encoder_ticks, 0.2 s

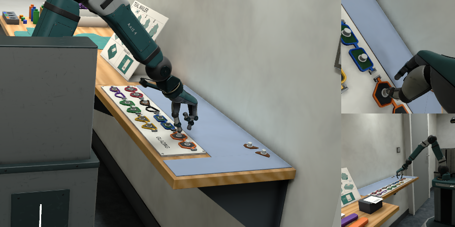R joints 79 13 124 3 -8, 168 -495 35, -7 -8 -99, 30 -95 6, 11, tips 15 28 123, 15 66 125, 7 43 74. Torso joints 485. Base. Camera -1331 217 653, 86 -38 -33, -37 -92 11
2946,2195,3455,2081,1959,11,15,28,123,15,66,125,7,43,74,485,0,0,2048

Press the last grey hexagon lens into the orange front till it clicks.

2945,2209,3461,2057,1959,12,16,27,125,15,66,125,7,43,74,484,0,0,2048
